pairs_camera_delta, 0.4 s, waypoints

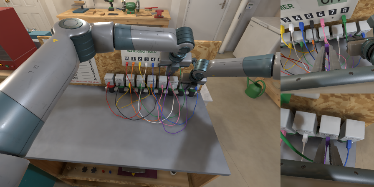R 296 -40 833, 4 28 96, 100 5 -5, 12. L 154 -108 682, 4 27 96, 100 5 -6, 13. Base. Head 4 44. Camera 671, 0 -72 -70

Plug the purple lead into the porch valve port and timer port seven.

R: position x=+0 y=+0 z=+1 rotation rx=+0.4 ry=+0.0 rz=+0.1 grip=+18 | L: position x=+0 y=+0 z=+2 rotation rx=-0.1 ry=+0.0 rz=+0.0 grip=-13 | base forward=+1 left=+0 turn_left=+0.1 | head pan=-0.1 tilt=+0.0
